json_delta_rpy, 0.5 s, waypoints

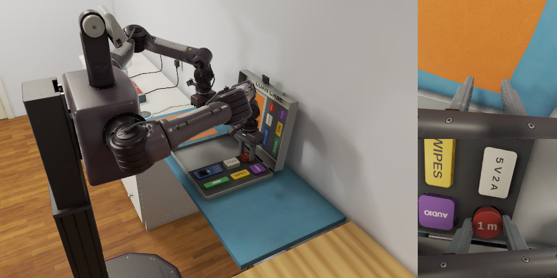R 562 11 861, 0 0 -100, -30 95 0, 43. L 506 304 894, 0 0 -100, 96 27 0, 40. Base. Camera -62 -966 1700, 35 75 -55, 91 -42 0

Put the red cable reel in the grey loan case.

{"right": {"position": {"x": -0.5, "y": -0.5, "z": -11.5}, "grip": 0.30}, "left": {"position": {"x": 0.0, "y": 0.2, "z": 0.0}, "rotation": {"roll": 0.1, "pitch": 0.0, "yaw": 0.0}}}
